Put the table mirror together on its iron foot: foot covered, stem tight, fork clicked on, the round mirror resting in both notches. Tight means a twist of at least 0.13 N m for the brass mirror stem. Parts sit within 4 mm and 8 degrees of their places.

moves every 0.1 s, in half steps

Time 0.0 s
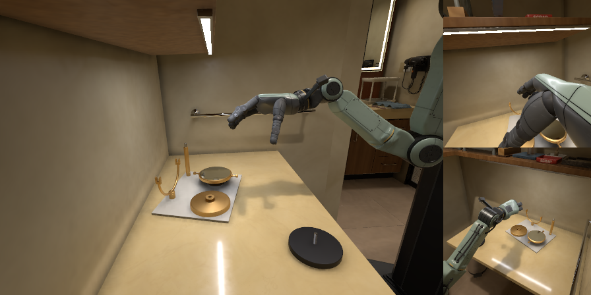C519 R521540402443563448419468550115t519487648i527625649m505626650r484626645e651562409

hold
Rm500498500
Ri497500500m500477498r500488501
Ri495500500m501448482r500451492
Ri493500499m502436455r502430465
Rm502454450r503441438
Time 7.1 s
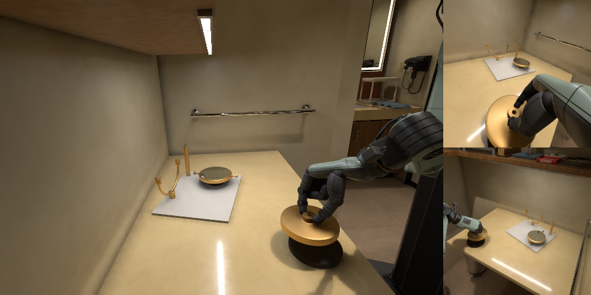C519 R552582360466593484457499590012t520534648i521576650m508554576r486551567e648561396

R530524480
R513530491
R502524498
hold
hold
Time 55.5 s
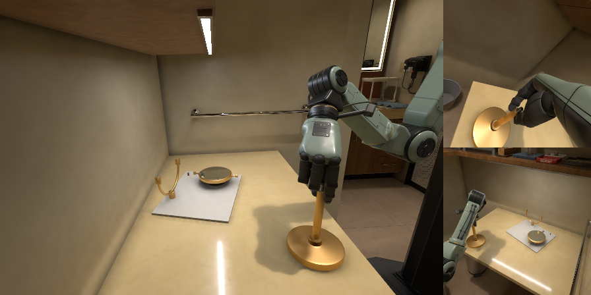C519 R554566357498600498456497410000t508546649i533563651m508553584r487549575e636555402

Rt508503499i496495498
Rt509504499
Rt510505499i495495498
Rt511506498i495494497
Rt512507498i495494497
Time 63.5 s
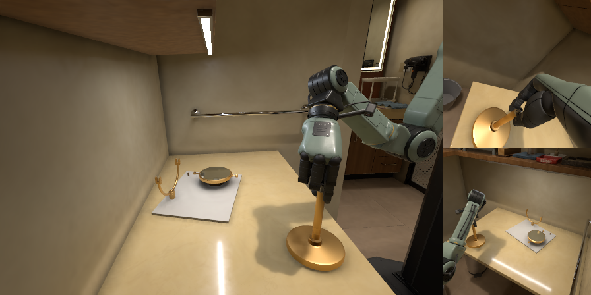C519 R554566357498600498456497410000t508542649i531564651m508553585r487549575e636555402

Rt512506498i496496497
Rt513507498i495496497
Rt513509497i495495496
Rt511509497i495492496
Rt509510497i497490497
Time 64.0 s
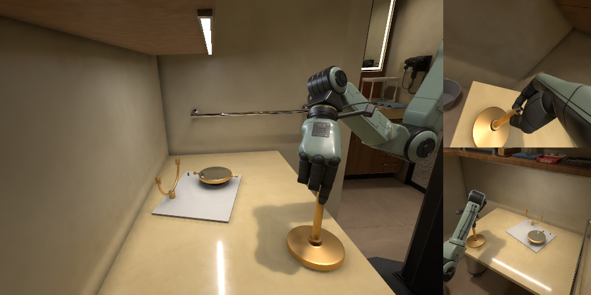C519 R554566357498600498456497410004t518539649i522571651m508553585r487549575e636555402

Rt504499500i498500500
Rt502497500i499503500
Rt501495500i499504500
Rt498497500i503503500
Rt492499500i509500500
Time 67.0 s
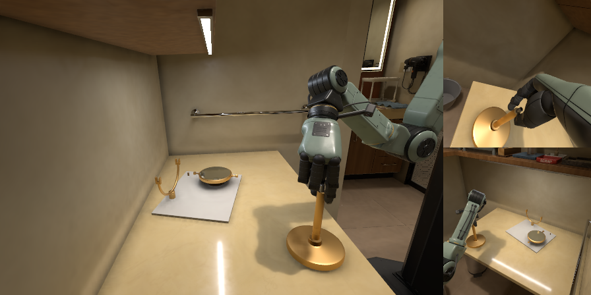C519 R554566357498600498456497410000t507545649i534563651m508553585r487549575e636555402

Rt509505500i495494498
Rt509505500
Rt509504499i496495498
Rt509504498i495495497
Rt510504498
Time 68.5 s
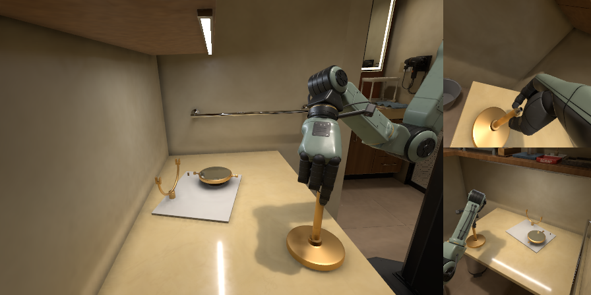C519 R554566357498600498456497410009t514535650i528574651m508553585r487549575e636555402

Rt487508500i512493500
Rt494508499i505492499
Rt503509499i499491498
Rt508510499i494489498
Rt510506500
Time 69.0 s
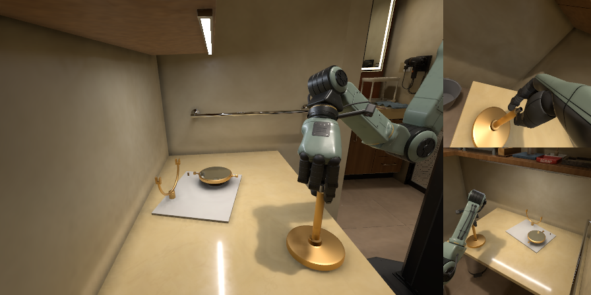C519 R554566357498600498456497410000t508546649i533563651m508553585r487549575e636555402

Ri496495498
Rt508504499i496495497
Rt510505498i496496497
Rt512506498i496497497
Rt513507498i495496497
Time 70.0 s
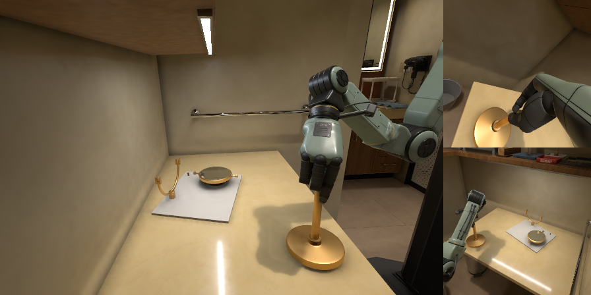C519 R555566357498600498456497410000t523543648i522567650m508553585r487549575e636555402

Rt498495500i499505500
Rt498491501i499508501
hold
Rt498496500i500503500
Ri501502500
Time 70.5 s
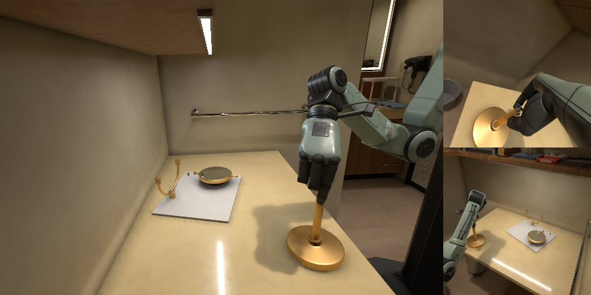C519 R554566357498600498456497410011t521534649i521574651m508553585r487549575e636555402

Rt498500500i501501500
Rt500501500i499500500
Rt500501500i499501499m500500502r500499502
Rt500501500i499502499m500500503r500499505
Rt500503500i500501500
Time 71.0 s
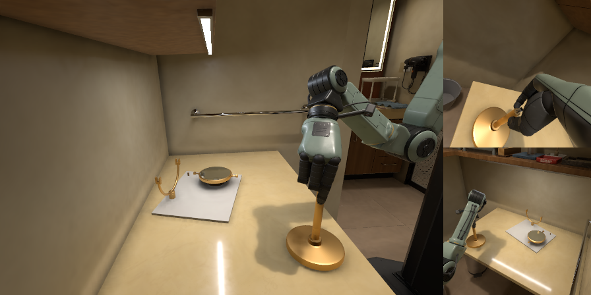C519 R554566357498600498456497410011t520535649i521576650m508553587r487548578e636555402

R500500500498502496500t499499500i499503500m500500502
R498500502493504489500i499503500m500500502
R496502504487506483500m500499502
R496504504484508479500
R494504503482510474500t500499500
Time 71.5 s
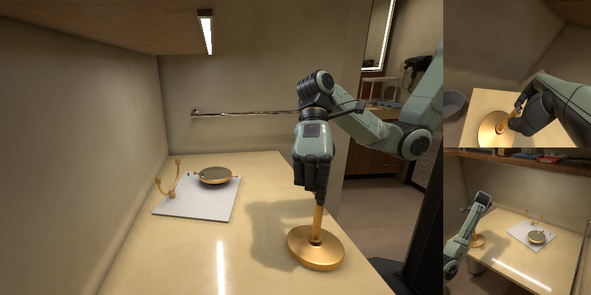C519 R554567357512599488450495413013t519534649i520579650m508553590r487548580e633554404

R494504503482512472500
R495506506482512472500
R495506506480510474500
R495506506480510474500
R496506504482510472500
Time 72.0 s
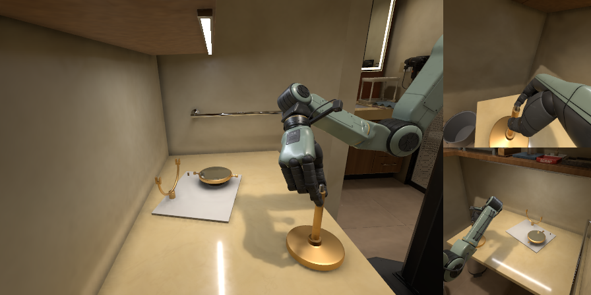C519 R553568358534588468441494420014t519533649i520579650m508553590r487548580e629552407

R496506504482512472500
R496506504480512474500
R495508506480510474500
R495508506482510472500
R496508504482510474500
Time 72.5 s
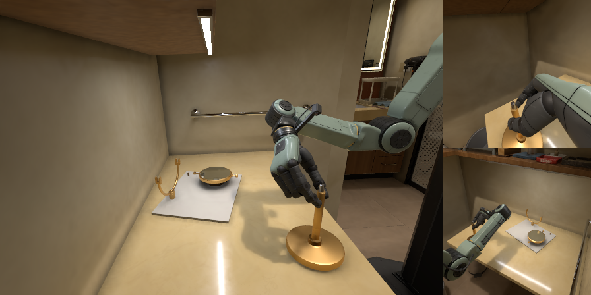C519 R553569358551570450432497427014t519533649i520579650m508553590r487548580e626550410

R498508502484510477500t500501500i500499500
R500506502488508481500t500505500i500496500
R500504502491506487500t500506500i500495500
R500504502495504494500t500506500i501495500
Rt500505500i501495500
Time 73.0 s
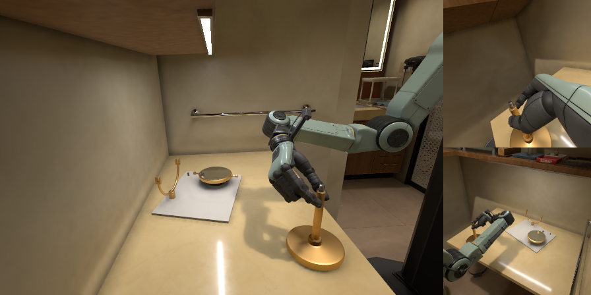C519 R553570358556557441428500431006t519538649i521574650m508552590r487548580e626550412

R500502500t500500499i501495500
R500502500500500500500t500502500i500499500
Rt502520493i503482493m500500498r500500498
R500502500t504537485i506467484m500499496r500500496
Rt506546476i509458476
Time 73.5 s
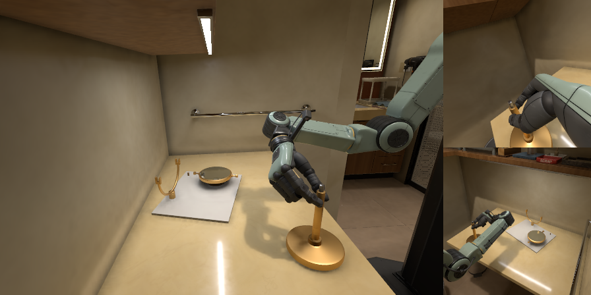C519 R553570358556557441428500431001t520541648i522571650m508552587r487549577e626550412

Rm500500496r500500496
Rm500500496r500500497
R500502500500508500500t506544477i509458476m500500496r500500497
R502502502500520500500m500500496r500501497
R502502502500528500500
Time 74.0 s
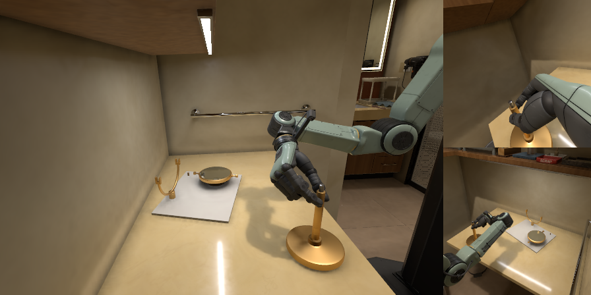C519 R553570358551557436421500438000t519542648i522571650m508552581r487549572e630552412

R504502502500530500500m500500496r500501497
R504502502500530500500
R504502502500530500500t507543478m500501497r500501497
R504502502500530500500
R504502502500532500500
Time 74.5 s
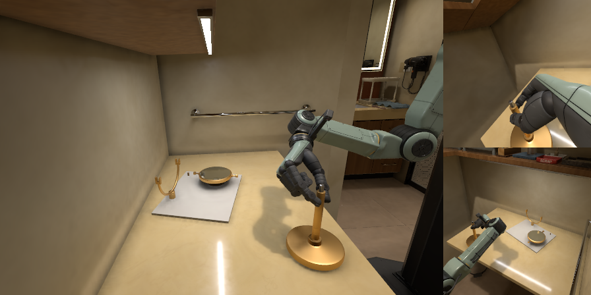C519 R554570358531558425408500462000t518543648i522572650m508553577r487551568e645558412

R504504502500532500500t507542479m500501499r500501499
R504504502500530502500
R504504502500530502500
R504504500498532500500
R504504500498532500500
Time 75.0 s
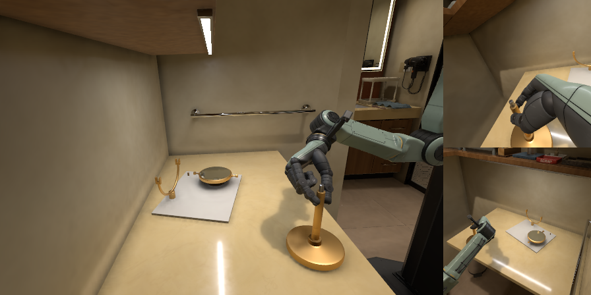C519 R554570358510557418401501489000t517544647i522572650m508554576r486551567e661562411

R504504500500532500500
R504502502500524502500t510540480
R502502504500512502500
hold
hold
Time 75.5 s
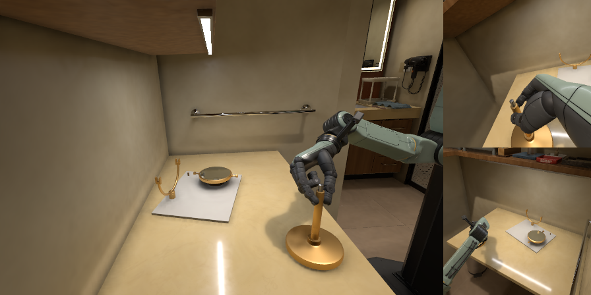C519 R554570358498557418400500502000t517545647i522572650m508554576r486551567e669562410

Rt507529488i505467485
R500500502t502509497i501490497
R500498502t500499500i499500500
Ri499500500
R500498502i500500499
R500496502t500500499i500500499
Rt500498499i500502499
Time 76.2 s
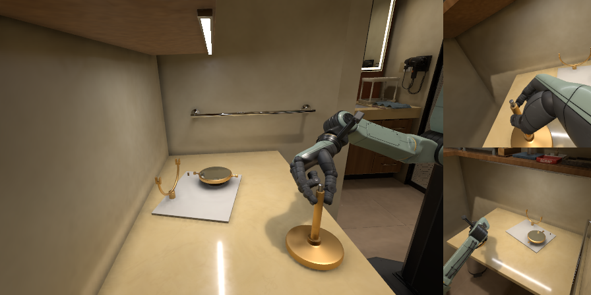C519 R554570358498557418400500502004t517542648i522575651m508554576r486551567e669562410

R500494502t501492500i499506499m500500502r500498504
R501482506506502503500t502486501i498510499m500498508r500499506
R505468514512502503500t502486502i498511500m500498509r500499506
R506454523518502506500t502490501m500499509r500499507
R506444527520504506500i500503501m500500506r500499506
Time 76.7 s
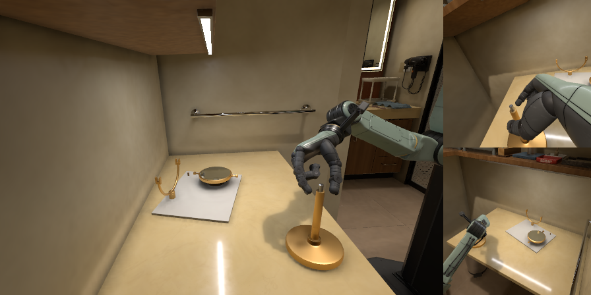C519 R555565361496562422400498504022t519528648i520587650m508552584r487550574e668562410

R506444527522504506500r500499505
R506450523520502506500i500499500
R504462518514500505500m499500501
R503474512510500503500
R501486506
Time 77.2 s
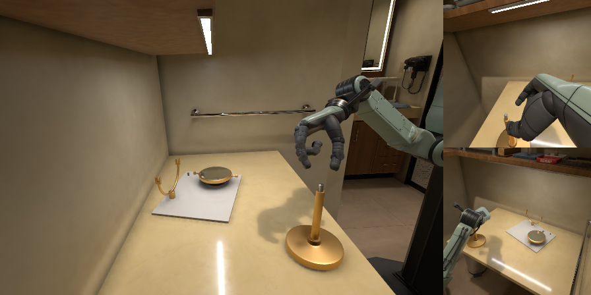C519 R556552368490574433401491506026t520525648i520587650m508552589r487549580e664562410

R500496500502500500500
hold
R500500500
hold
Rt500496501i500506501m500500505
Rt500485502i500518502m499507527
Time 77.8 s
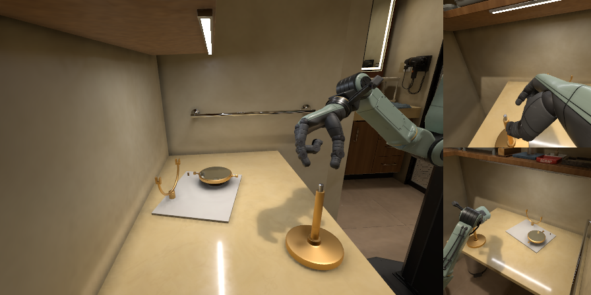C519 R556551368490575434401491506030t519522649i520591651m508552593r487549580e664562410

Rt500472501i504528501m498534551
Rt500469499i508528498m499563552
Rt500477497i508518497m500559531
Ri507510498m502541509
Rm502518500
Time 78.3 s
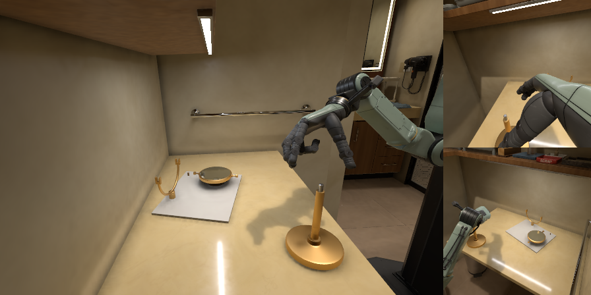C519 R556551368490575434401491506113t519488648i529624649m507617650r487549580e664562410

hold
hold
B503500500
Rm500501500 B513500500
B527500500
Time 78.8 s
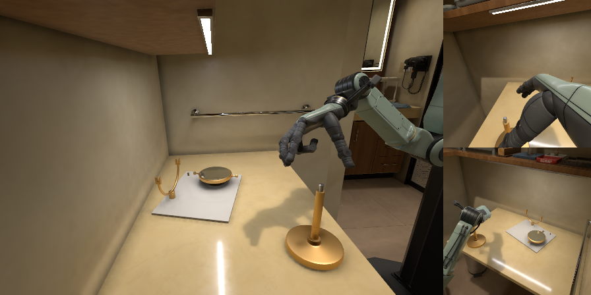C519 R554551368489574434401491506115t519487648i531626649m508625650r487549580e662562410

B539500500
B547500499
B550500499
B548500500
B542500500
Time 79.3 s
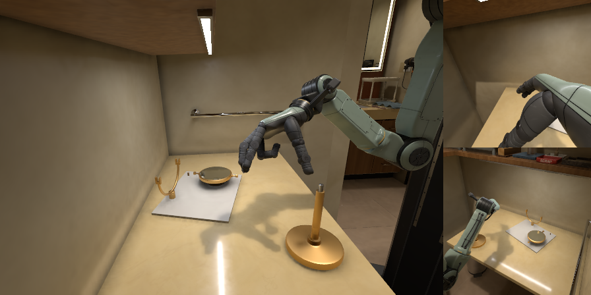C519 R527552363490575434401491506115t519487647i531626649m508626650r487549580e638562405

B532500500
B518500500
hold
hold
hold
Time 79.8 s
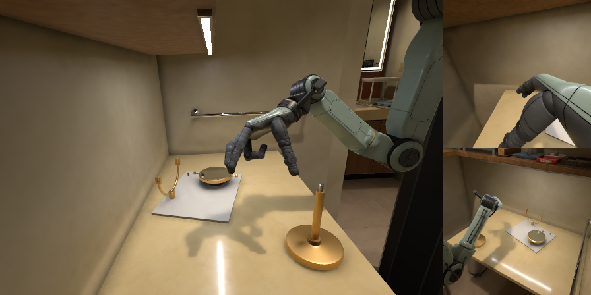C519 R522551362490574434401491506115t519487647i531626649m508626650r487549580e629562403

hold
hold
hold
hold
hold
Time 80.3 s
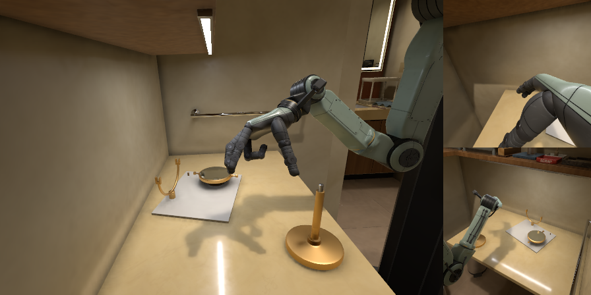C519 R522551362490575434401491506115t519487647i531626649m508626650r487549580e629562403

hold
hold
R483504517506502501500t500507501i500494501m500497500
R465506535514506503500t500511501i500491501m500493500
R445508551520510506500t500512501i500489501m500490500
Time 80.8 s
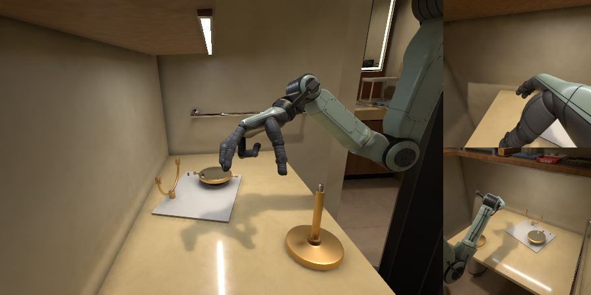C519 R516553367487579440401489508104t520496649i531618650m508621650r487549580e626562403

R434512563524510506500t500511500i500490500m500489500
R428514568526512506500t500511500i500490500m500490500
R426514570528514506500t500511500i500490500m500490500
R426514570527512508500t500511500i500490500m500489500
R426514570527512508500t500511500i500489500m500489500
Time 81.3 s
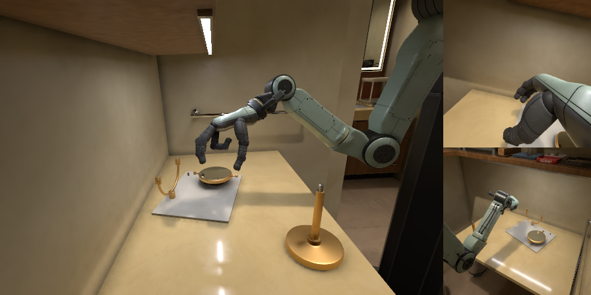C519 R496557387477589462403481514071t519513649i530601650m508604650r487549580e613559405

R426514572529514509500t500510500i500489500m500489500
R426514572529514509500t500509500i500489500m500489500
R426516570527514508500t500508500i500490500m500489500
R426516568527514508500t500508500i500494500m500489500
R426516568527512508500t500502500i500494500m500495500
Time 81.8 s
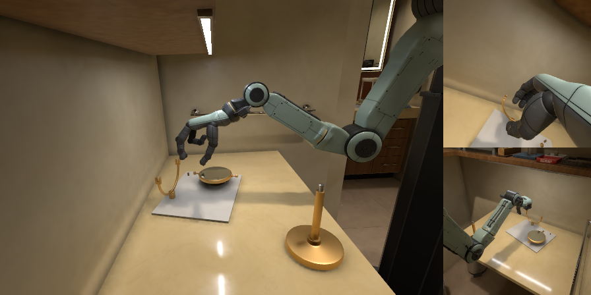C519 R475561407468594488406471520041t519526649i530587650m508586650r487549580e601555407

R428522566527512508500t500503500m500496500
R440544549522510506500t500503499i500496499
R455562528512506503500t501513497i500493498m500493498r500500497
R471560512506504503500t500501500i500501500m500499500r500499500
R486544505r500500501
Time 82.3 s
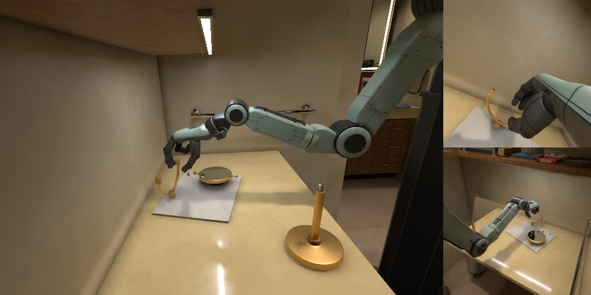C519 R462574418465594503408466521030t520532648i531581649m508582649r487548579e593551408

R496524500i500504501
R500508500500500502500
hold
hold
R492510499499500492500t500502500i500499500m500499500
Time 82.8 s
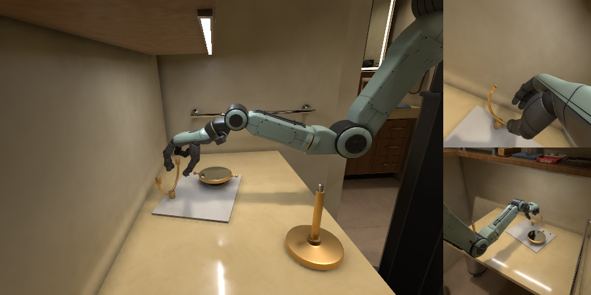C519 R461576418465594503409465521036t519529649i531584650m508583650r487549580e594552407

R484520501499500484500t501508499i500497499m500497499r500500498
R476528502498500476500t500503500i500499500m500499500r500500499
R472534502499500468500t500499500i500499500r500499500
R470534501499500466500r500500501
R474536500497500470500t500498500
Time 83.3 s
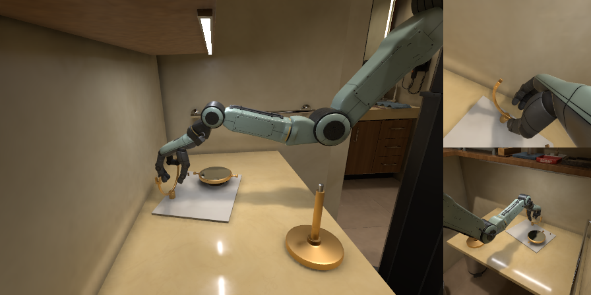C519 R455585418491600501403491521032t519531649i531582650m508582650r487548580e578542409

R482540500498500478500
R490544501499500488500t500501500i500499500m500498500
R496542500t500504500i500496500m500495500
R500534500500500500500i500496500
R502522500t500504500i500496500m500495500
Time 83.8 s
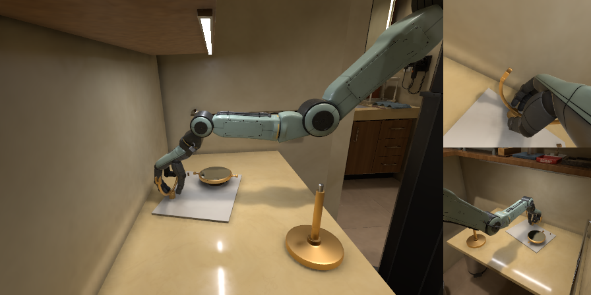C519 R454596418500600500402500521025t520534648i530578650m508578650r487548580e570535409

R500508500t500504500i500495500m500495500
R500504500m500495500
Rt500503500i500495500m500495500
Rt500504500i500495500m501500500
Ri500498500m500501500
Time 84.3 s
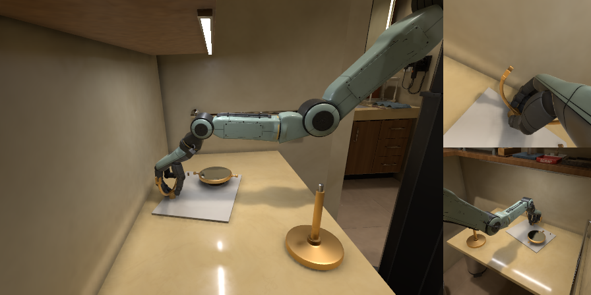C519 R453597418500600500402500521015t520538649i531572650m508573650r487548580e570535409

Rt499500500m500499500
Rt500507498i499496498m500493498r500500498
Rt501515495i499491497m500489496r500500496
Rt502519493i498490496m499489495
Rt502516495i499491497m499491496r500500496
Rt501513496i499493498m499492497r500500497
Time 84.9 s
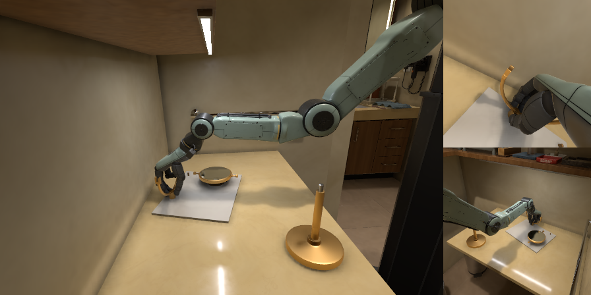C519 R454597418500600500402500521011t520541648i531571649m508571650r487549575e570535409

Rm500493497r500500497
R500498500i498493498r500501497
R500484500
R500464500r500501497
R502444500r500501497
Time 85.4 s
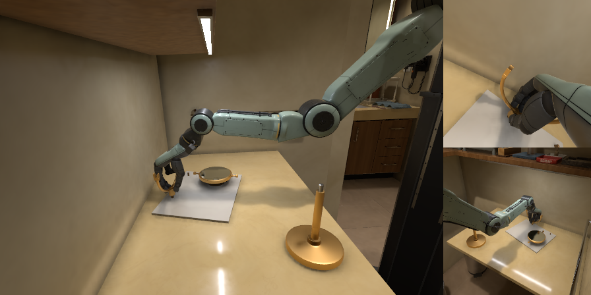C519 R454592418500600500402500521012t520540648i531571650m508571650r487550570e570535409

R504434496r500501497
R518432481500498502500t502515495i499492497m500492496r500501498
R536436461502496504500t502519494i498490497m500490496r500501499
R551446444501496506500t502520493i498490496m499490495
R560452433501496508500
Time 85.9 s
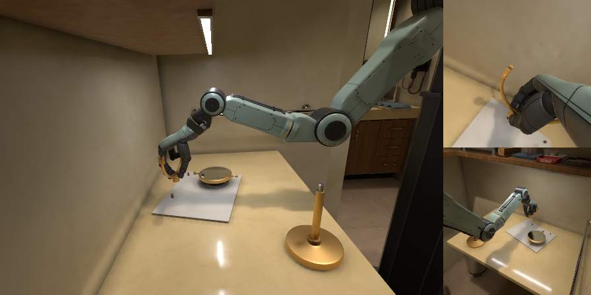C519 R462575409495600501402495519011t520541648i531571650m508571649r487551568e577541406

R564458429501494508500
R564460429501494506500
R560464433499494506500
R553466440499494506500
R542474453500496504500
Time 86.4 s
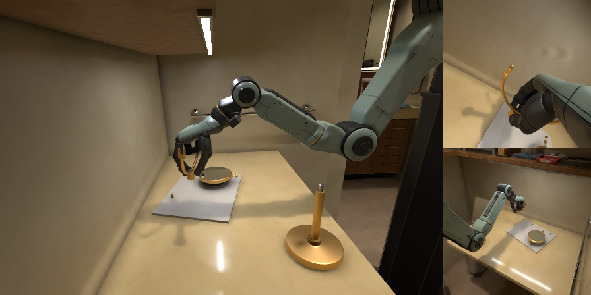C519 R478565391487599501402487514011t520541648i531571649m507570649r487551568e592550399

R529482466500498502500
R516490481
R505498492500498500500
R500500498
hold
hold
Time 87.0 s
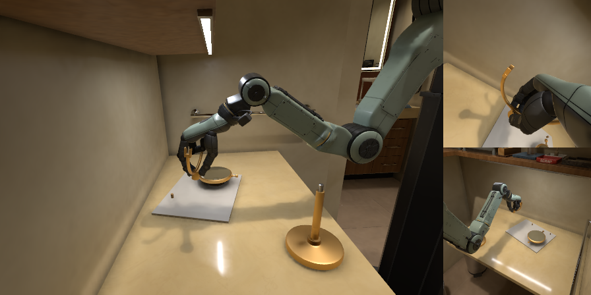C519 R481563388486599501402486513011t520541648i531571649m507570649r487551568e594552398

B494500500
B482500500
B469500500
B459500500
B452500500
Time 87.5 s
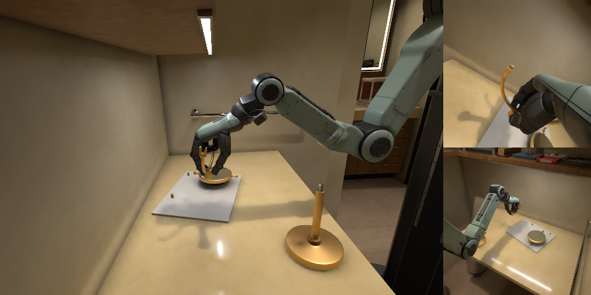C519 R492564390486599501402486513011t520541648i531571649m507570649r487551568e606552400

B450500500
B454500500
B462500500
B473500500
R496502500 B487500500
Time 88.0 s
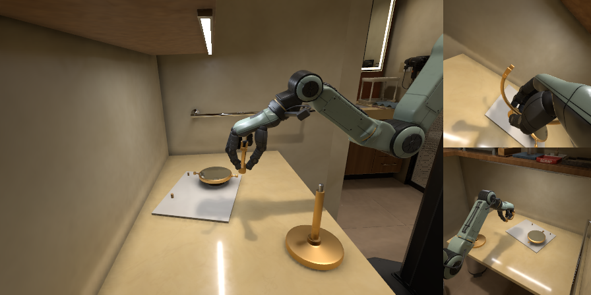C519 R515563395485599501402485513011t520541648i531571649m507570649r487551568e628552404

hold
hold
hold
hold
hold
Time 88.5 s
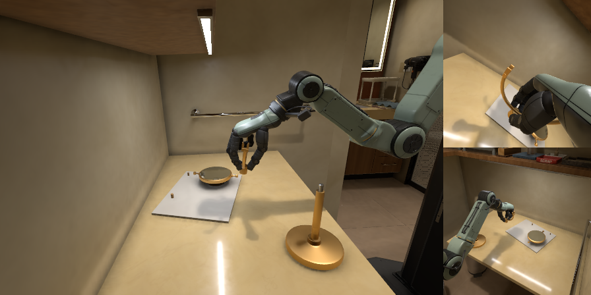C519 R515564395486599501402486513011t520541648i531571649m507570649r487551568e629552404

hold
hold
hold
hold
R517488485500498502500t500519493i498489496m500491496
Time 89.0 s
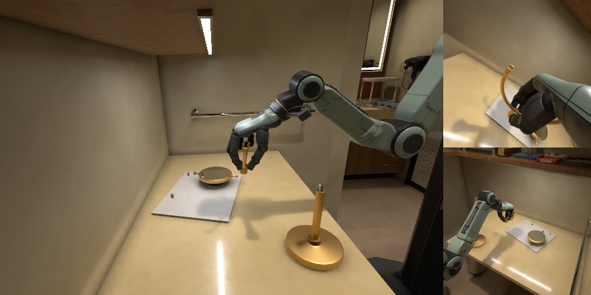C519 R515563395486599501402486513011t520541648i531571649m507570649r487551568e629552404

R533478467500498504500
R546470450501496506500
R558464437501494508500
R564460433501494508500
R568460432501494508500
